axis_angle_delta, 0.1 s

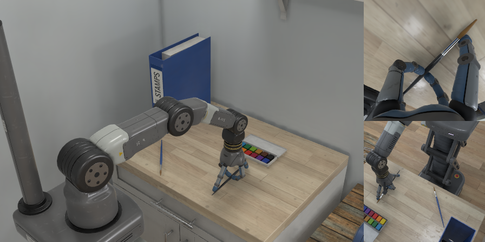R 538 -62 877, 0 1 -100, -3 -100 -1, 4, tips 0 -9 111, 82 0 119, 0 9 111, -87 0 116. Camera -482 -799 1892, 62 58 -53, 67 -74 -3

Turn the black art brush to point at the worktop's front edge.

position: 0.5 1.1 -0.3; rotation: -0.04 0.03 -1.00 2.3; gripper: 0.0; thumb: 0.0 0.1 -0.1; index: 0.2 0.0 -0.1; middle: 0.0 -0.4 -0.2; ring: -0.2 0.0 -0.1
